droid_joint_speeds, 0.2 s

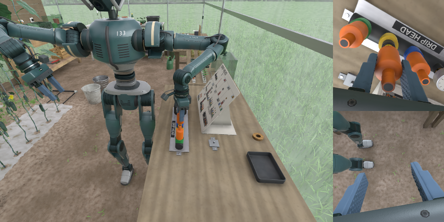R joints 123 59 -121 118 -57 64 -52, 381 -173 303, -6 43 -90, 99 16 1, 66. L joints 53 89 -73 129 -104 75 -33, 301 361 147, -1 0 -100, -96 -27 0, 35. Torso joints 495. Base. Camera 991 353 648, -82 -7 -56, -8 100 -1

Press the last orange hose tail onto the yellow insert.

[0.00, 0.00, 0.00, 0.00, 0.00, 0.00, 0.00, 0.40, -0.17, -0.13, -0.12, -0.13, -0.23, -0.20, 0.05, 0.78, 0.000, 0.000, 0.000, 0.00]
